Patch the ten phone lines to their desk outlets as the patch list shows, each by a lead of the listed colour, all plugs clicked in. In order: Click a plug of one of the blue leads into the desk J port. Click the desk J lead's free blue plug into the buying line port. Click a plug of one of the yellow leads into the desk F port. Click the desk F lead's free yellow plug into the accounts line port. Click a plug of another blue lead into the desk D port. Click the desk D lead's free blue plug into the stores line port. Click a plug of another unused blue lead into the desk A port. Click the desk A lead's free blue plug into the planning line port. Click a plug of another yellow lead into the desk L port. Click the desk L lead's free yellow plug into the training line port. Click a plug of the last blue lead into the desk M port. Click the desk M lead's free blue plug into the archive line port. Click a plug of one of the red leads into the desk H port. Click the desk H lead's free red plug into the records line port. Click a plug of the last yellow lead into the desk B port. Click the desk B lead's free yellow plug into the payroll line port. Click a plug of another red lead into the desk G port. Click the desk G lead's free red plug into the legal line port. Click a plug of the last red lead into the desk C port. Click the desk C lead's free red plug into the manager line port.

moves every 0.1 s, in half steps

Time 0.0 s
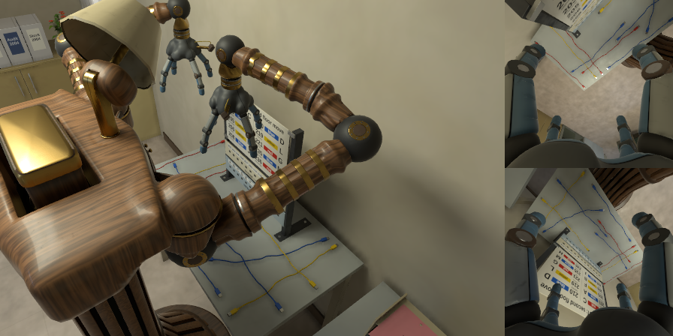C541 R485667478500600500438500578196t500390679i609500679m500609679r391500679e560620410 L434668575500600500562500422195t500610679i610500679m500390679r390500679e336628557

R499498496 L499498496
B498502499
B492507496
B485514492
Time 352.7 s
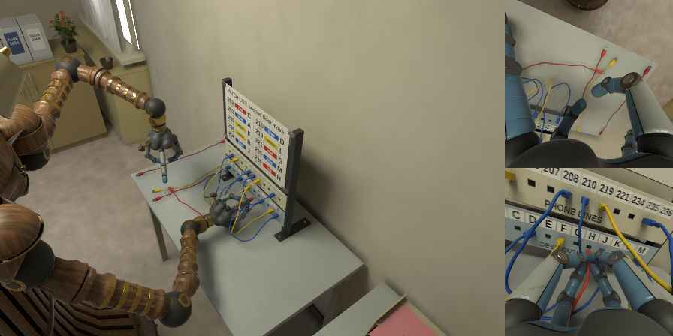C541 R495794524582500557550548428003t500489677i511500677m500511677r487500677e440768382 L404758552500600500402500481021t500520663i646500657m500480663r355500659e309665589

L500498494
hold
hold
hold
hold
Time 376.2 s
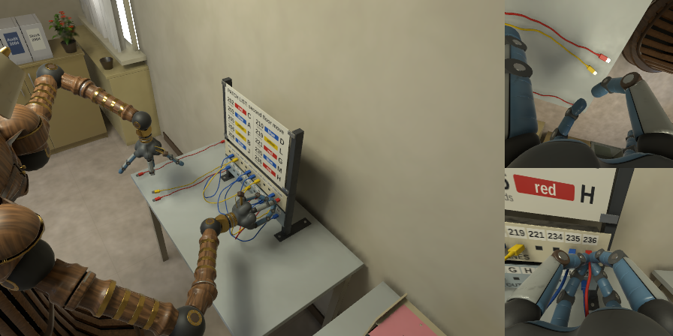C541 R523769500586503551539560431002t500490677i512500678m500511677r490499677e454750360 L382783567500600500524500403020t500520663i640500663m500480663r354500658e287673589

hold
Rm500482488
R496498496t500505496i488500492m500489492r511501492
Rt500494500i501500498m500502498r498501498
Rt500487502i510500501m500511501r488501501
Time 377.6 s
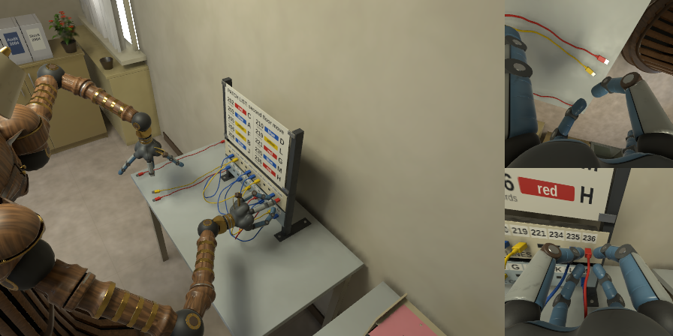C541 R519769497586503552539561431033t500474678i526500679m500526678r474500678e453751358 L382784564500600500524500403020t500520663i640500663m500480663r354500658e288674589

R445486456e490506462 L499554482e523536508
R442462456e494498460 L499568490e520548508
R443438460e500488463 L500572494e518552507
R439424456e503482463 L500570497e517552506
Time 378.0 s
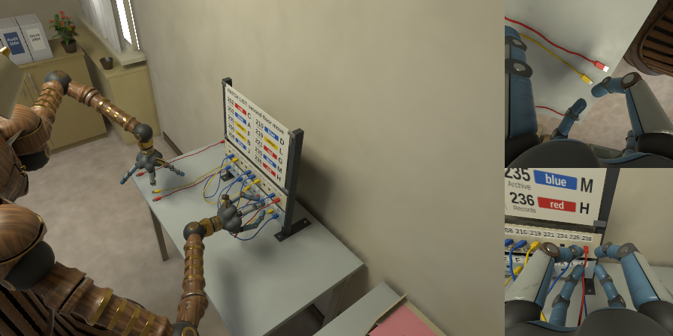C541 R507761489585503552540561431037t500472679i528500679m500528679r472500679e452751348 L382798562500600500524500403020t500520663i640500663m500480663r354500657e292683590

R434424448t500497500i503500500m500503500r497500500e500484458 L499564499e516550504
R419444434504496499500t500493500i507500500m500506500r493500500e487494439 L497548497e511538503
R411470422508490497500e475496418 L499530496
R426500418514482494500e467484397 L499512496
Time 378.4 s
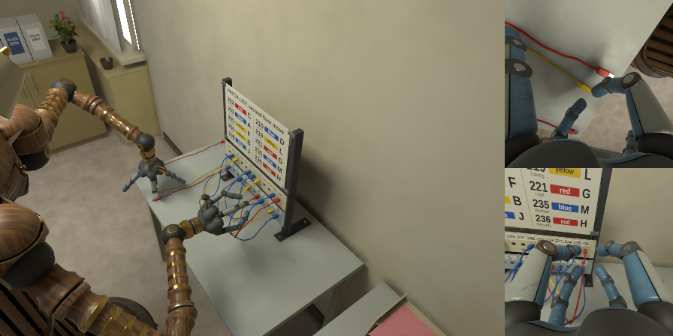C541 R489749475583501555542562434047t500466679i533500679m500533678r467500679e449748334 L382810562500600500524500403020t500520663i640500663m500480663r354500657e294691591

R445528422520474494500e452484381 L500502497
R459540422523472494500e436490377
R477538415521472493500e426486381
R496536408518474493500e424480390
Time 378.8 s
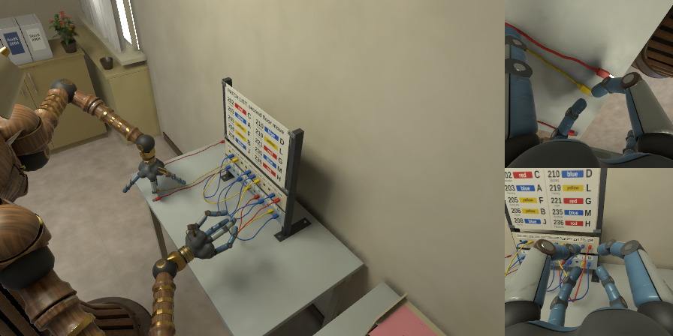C541 R480755459571488569556568454050t500465679i535500679m500534679r465500679e435745308 L382810562500600500524500403020t500520663i640500663m500480663r354500657e294691591

R516532400516480493500e431470402
R540522390513488493500e445456417
R557512390508492494500e463444432
R558506400506496494500e479446450
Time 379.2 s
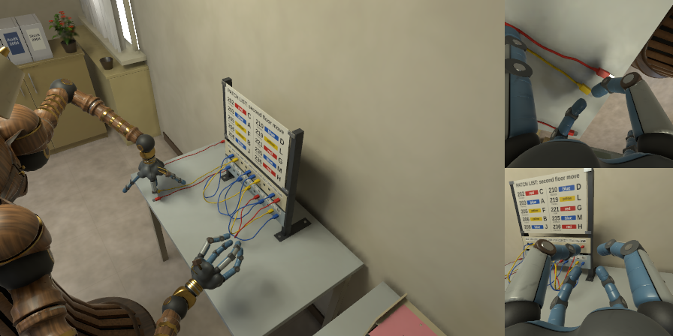C541 R486759436563477574564569467050t500465679i535500679m500534679r465500679e422736289 L382810562500600500524500403020t500520663i640500663m500480663r354500657e294691591

R547502422504500496500e490458470
R530500451503500497500
R516498473
R506498489
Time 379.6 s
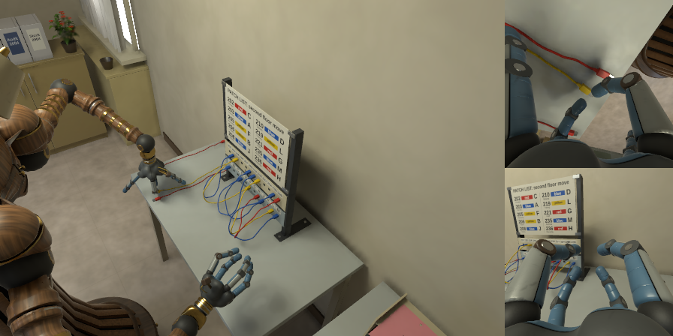C541 R493760424562475574566569469050t500465679i535500679m500534679r465500679e420729284 L382810562500600500524500403020t500520663i640500663m500480663r354500657e294691591

hold
hold
hold
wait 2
L500498497
